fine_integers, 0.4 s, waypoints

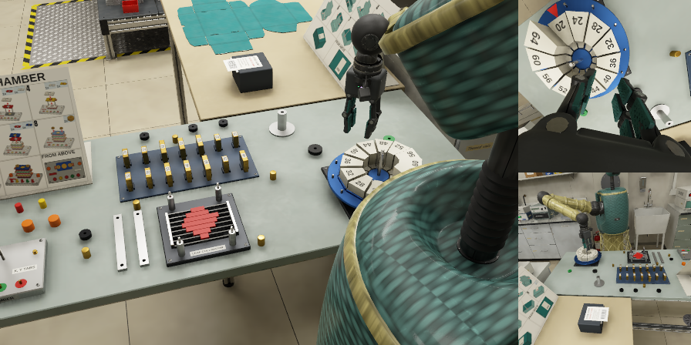R 623 -349 168, -2 1 -100, 86 51 -1, 40. Base. Camera -159 391 899, 66 -39 -64, -51 -86 -1
62252,-34937,16756,-15544,-27109,28,3952,0,0,0

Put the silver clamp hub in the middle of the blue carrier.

78433,-32455,16532,-10771,-29453,63,3951,0,0,0
